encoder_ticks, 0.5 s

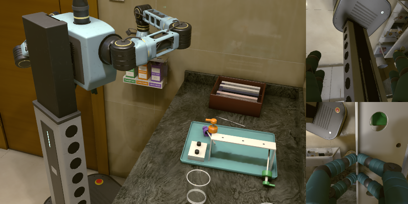R joints 93 10 -87 93 -86 95 -123, 408 39 975, -1 -2 -100, 90 44 -2, 0, tips 19 -6 129, 19 7 130, -19 7 130, -19 -6 130. L joints -41 40 9 137 -112 106 -31, 156 229 790, -41 -39 -83, 54 -83 12, 112, tips 19 66 131, 19 -66 131, -19 -66 131, -19 66 131. Torso joints 670. Base. Camera -650 -1152 1644, 59 63 -51, 73 -68 1
3111,2164,1060,3107,1071,3123,646,0,19,-6,129,19,7,130,-19,7,130,-19,-6,130,1586,2499,2156,3609,775,3248,1690,112,19,66,131,19,-66,131,-19,-66,131,-19,66,131,670,0,0,2048

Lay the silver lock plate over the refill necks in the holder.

3101,2094,1047,3016,1049,3101,603,0,19,29,99,19,-39,77,-19,-39,76,-19,41,74,1585,2498,2156,3609,775,3248,1690,112,19,66,131,19,-66,131,-19,-66,131,-19,66,131,670,0,0,2048
